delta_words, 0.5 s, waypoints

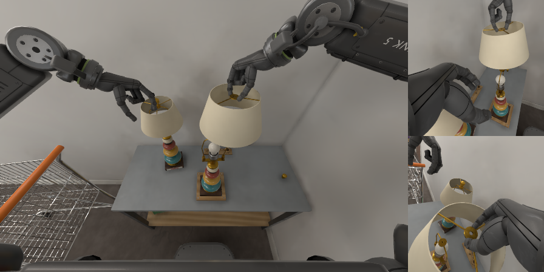R 85 200 332, -21 97 -15, -60 0 80, 12, tips 13 22 104, 13 55 105, 5 38 53, -8 36 47, -18 35 43. L -165 232 297, 36 88 -32, -67 0 -75, 47, tips 12 -9 105, 20 -69 105, 5 -69 105, -8 -34 55, -18 -32 50. Base. Head 0 48. Camera 807, 0 74 67, 100 0 0

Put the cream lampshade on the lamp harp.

R left 45 down 76 near 19 tipaway 1 ccw 9 tipleft 1 close 12t501509498i501491498m500500500r500500500l500500500 L right 0 open 1t500500500i500501500m500500500r500500500l501500500 B500501500
